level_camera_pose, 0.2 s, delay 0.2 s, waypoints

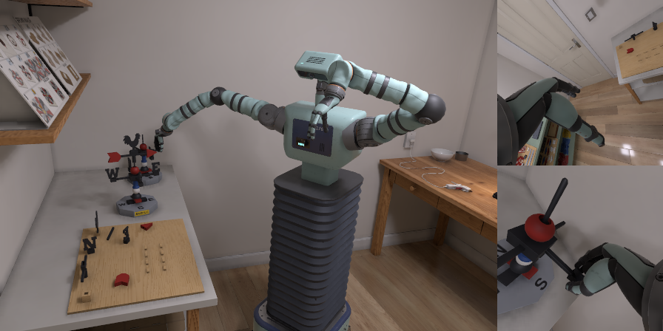R -459 648 1988, -7 100 -2, -63 -3 78, 29, tips 12 18 105, 17 60 106, 4 60 105. L 229 305 1156, 0 100 0, 62 0 79, 81, tips 13 10 103, 18 -89 104, 3 -90 105. Base. Camera 807, 1 34 94, 100 -4 0
R385662747493600498437497578029t500500500i500500500m500500500 L557576539500600500562500579081t500500500i500500500m500500500 B500500500

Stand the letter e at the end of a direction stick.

R385656747493600499437497577029 L557576539500600500562500578081
